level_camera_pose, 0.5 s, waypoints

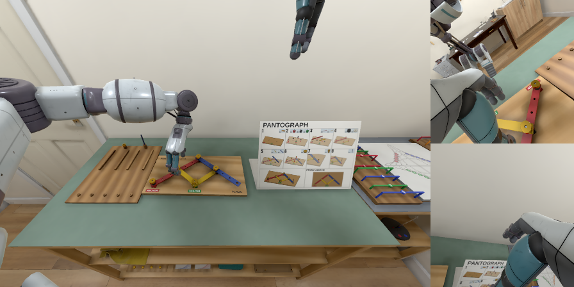R 208 42 433, 0 100 0, 45 0 89, 119, tips 21 -14 152, 30 130 154, 6 130 155. L -155 456 432, -1 100 3, 14 -3 99, 78, tips 21 -11 153, 34 -109 155, 9 -110 154. Base. Camera 569, 0 63 77, 100 0 0
R552510358500600500545500589119t500500500i500500500m500500500 L461614358499600503514497599078t500500500i500500500m500500500 B500500500

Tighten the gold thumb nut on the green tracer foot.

L467614353500600502442498581041t500482500i500521500m500521500 B499500500
